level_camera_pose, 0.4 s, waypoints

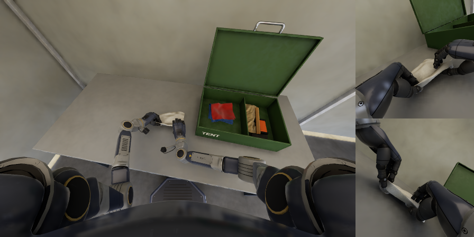R -19 690 394, -13 71 70, -7 -71 70, 15, tips 15 32 124, 21 62 126, 4 62 126, -13 62 122, -28 64 110. L -123 686 410, 44 89 14, -38 32 -87, 0, tips 17 -37 126, 19 -52 126, 4 -51 126, -13 -47 122, -28 -49 110. Base. Head 0 57. Camera 719, 0 84 54, 100 0 0
R495673349487571570493429570015t500500500i500500500m500500500r500500500l500500500 L469672352544589514462532413000t500500500i500500500m500500500r500500500l500500500 B500500500 E500500

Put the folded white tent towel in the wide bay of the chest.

R499672348489570571493428569015 Lt500475491i500514495m501507497 E501500
